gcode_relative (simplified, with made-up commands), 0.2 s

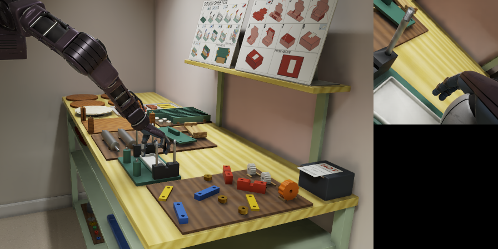R 401 -396 63, 1 0 -100, 94 -33 1, 68, tips 13 -1 104, 20 79 106, 6 80 105, -8 34 54, -18 33 48. Base. Camera -346 -1313 486, 68 69 -26, 72 -69 3

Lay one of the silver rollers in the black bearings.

G91 G1 X-0.1 Y-0.3 Z4.6 A0.0 B0.0 C0.0 S67.7
